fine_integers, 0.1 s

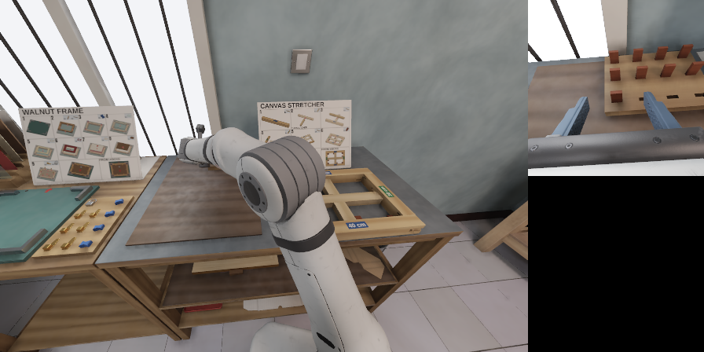R 601 507 79, 78 21 -58, 27 -96 1, 75. Base. Camera 9 166 461, 79 15 -60, 18 -98 0
60102,50667,7884,-26697,-3815,-13763,7524,0,0,0

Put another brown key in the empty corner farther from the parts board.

60312,50683,7756,-26702,-3789,-13778,7578,6,0,0
